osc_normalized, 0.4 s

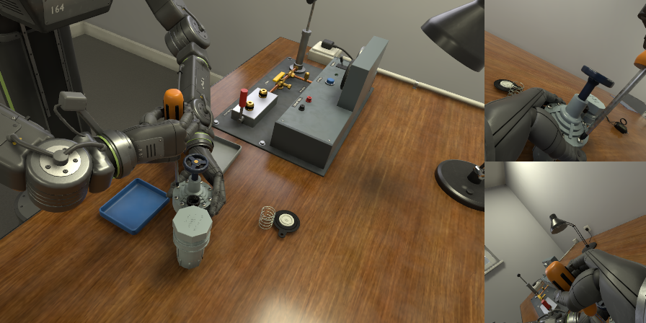R 558 -210 245, -40 91 -13, 91 41 5, 11, tips 13 28 103, 19 51 105, 5 51 104, -9 34 52, -18 33 47. L 601 -223 70, 8 -95 -31, -100 -8 0, 71, tips 11 2 104, 18 -86 105, 3 -78 107, -11 -77 103, -23 -77 90. Camera 840 -581 566, -29 69 -67, 87 49 12

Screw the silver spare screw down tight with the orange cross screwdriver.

[0.020, 0.009, -0.003, 0.013, 0.003, -0.460, 1.00, 0.000, 0.000, 0.000, 0.000, 0.000, 0.000, 0.000, 0.000, 0.000, 0.004, 0.001, -0.015, 0.001, 0.001, -0.018, 0.000, 0.000, 0.000, 0.000, 0.000, 0.000, -0.40, 0.008, -0.001, 0.000, 0.000, 0.000, 0.000, 0.000, 0.000, 0.000, 0.000, 0.000, 0.000, 0.000, 0.000, 0.000]
